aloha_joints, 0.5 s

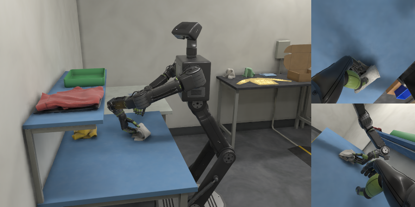R joints 4 72 -41 118 132 -22 -87, 341 -175 892, 21 44 -87, 36 80 49, 42, tips 15 18 125, 21 75 125, 4 76 125, -13 76 122, -28 78 110. L joints 68 1 -94 52 94 -103 32, 369 30 869, -89 34 -31, -28 11 95, 6, tips 15 -36 125, 21 -57 126, 4 -57 126, -13 -51 122, -28 -53 109. Torso joints 477. Base. Camera 359 1653 1574, -6 -95 -31, -100 7 -1
[1.193, 0.021, -1.637, 0.910, 1.638, -1.804, 0.563, 0.07, 0.015, -0.036, 0.125, 0.021, -0.057, 0.126, 0.004, -0.057, 0.126, -0.013, -0.051, 0.122, -0.028, -0.053, 0.109, 0.071, 1.262, -0.710, 2.066, 2.307, -0.377, -1.516, 0.44, 0.015, 0.018, 0.125, 0.021, 0.075, 0.125, 0.004, 0.076, 0.125, -0.013, 0.076, 0.122, -0.028, 0.078, 0.110, 0.477, 0.000, 0.000, 0.000]

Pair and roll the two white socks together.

[1.189, 0.017, -1.632, 0.881, 1.634, -1.795, 0.562, 0.00, 0.015, -0.039, 0.124, 0.021, -0.054, 0.125, 0.004, -0.056, 0.125, -0.013, -0.050, 0.122, -0.028, -0.053, 0.109, 0.071, 1.262, -0.710, 2.066, 2.308, -0.377, -1.516, 0.44, 0.015, 0.018, 0.125, 0.021, 0.075, 0.125, 0.004, 0.075, 0.125, -0.013, 0.076, 0.122, -0.028, 0.078, 0.110, 0.477, 0.000, 0.000, 0.000]
